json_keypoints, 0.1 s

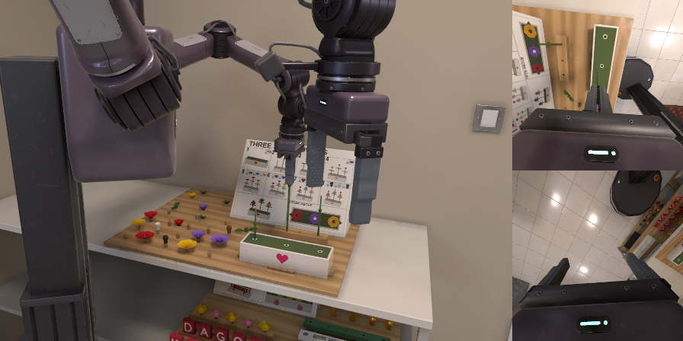R 290 -440 457, 0 0 -100, 0 100 0, 110. L 465 174 265, 0 0 -100, -58 -81 0, 3. Base. Camera 75 -857 622, 26 92 -29, 96 -26 3
{"right": {"points": [290.7, -439.9, 577.1, 290.5, -504.7, 457.0, 290.3, -374.7, 457.2]}, "left": {"points": [464.4, 173.9, 384.9, 458.0, 164.9, 264.9, 471.4, 183.7, 265.0]}, "base": [0.0, 0.0, 0.000]}

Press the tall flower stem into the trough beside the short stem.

{"right": {"points": [290.7, -440.0, 577.4, 290.4, -504.7, 457.2, 290.3, -374.7, 457.5]}, "left": {"points": [460.5, 160.1, 385.4, 454.7, 151.8, 265.4, 466.4, 168.2, 265.4]}, "base": [-0.1, 0.0, 0.000]}
